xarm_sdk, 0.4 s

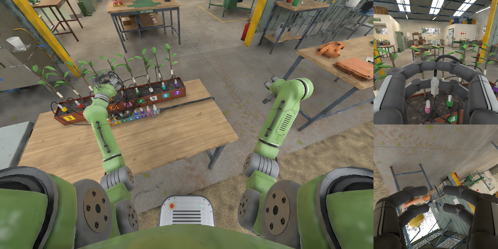R 645 -472 1082, 74 -36 -57, 63 65 41, 24, tips 18 -20 131, 18 20 130, -18 20 131, -18 -20 131. L 703 409 1117, 100 5 7, 5 -100 -3, 0, tips 19 6 130, 18 -6 131, -18 -12 130, -18 10 127. Base. Head 0 55. Camera 106 0 1520, 57 0 -82, 0 -100 0
right.set_servo_cartesian([644.7, -472.0, 1081.5, 144.1, 45.2, 108.7])
right.set_gripper_position(159)
right.move_thumb(18.2, -19.7, 130.9)
right.move_index(18.4, 19.9, 130.4)
right.move_middle(-18.4, 20.1, 130.8)
right.move_ring(-18.4, -19.9, 130.8)
left.set_servo_cartesian([702.8, 409.3, 1117.2, -24.9, -85.7, -152.2])
left.set_gripper_position(0)
left.move_thumb(19.1, 6.4, 130.1)
left.move_index(18.4, -6.1, 130.9)
left.move_middle(-18.4, -12.1, 129.9)
left.move_ring(-18.4, 10.3, 126.7)
base.move(0.0, 0.0, 0.0)
head.move(0.1, 54.9)

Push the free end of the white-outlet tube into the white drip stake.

right.set_servo_cartesian([644.8, -472.1, 1081.4, 144.1, 45.2, 108.7])
right.move_thumb(18.2, -20.5, 131.2)
right.move_index(18.4, 20.6, 130.4)
right.move_middle(-18.4, 20.0, 130.9)
right.move_ring(-18.4, -20.4, 130.7)
left.set_servo_cartesian([702.7, 409.2, 1117.2, -24.8, -85.7, -152.3])
left.move_thumb(18.1, -17.6, 107.1)
left.move_index(18.4, 29.6, 93.7)
left.move_middle(-18.4, 23.3, 97.5)
left.move_ring(-18.4, -21.5, 99.9)
base.move(0.0, 0.1, -2.7)
